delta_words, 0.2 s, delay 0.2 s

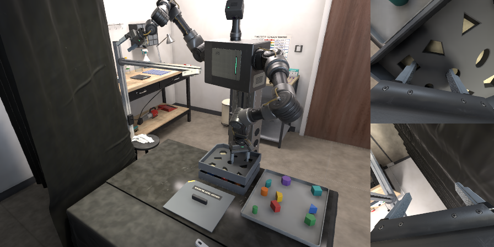R -381 158 1454, -86 50 7, -31 -41 -86, 110. L 267 731 1030, 0 100 0, -99 0 -14, 73. Base. Camera 815, -2 43 90, 100 4 0

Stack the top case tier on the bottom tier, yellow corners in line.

R away 1 L left 1 down 14 away 1 tipleft 1 close 10 B500500500
